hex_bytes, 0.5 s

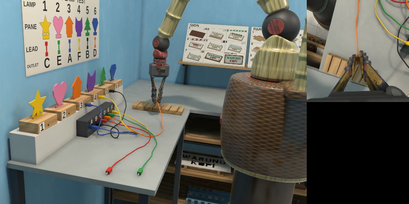R 40 382 1415, -1 100 0, -98 -1 -21, 12. Base. Camera 471, 2 27 96, 100 -6 0

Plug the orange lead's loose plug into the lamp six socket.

5E495854E81180D363FFF800800800
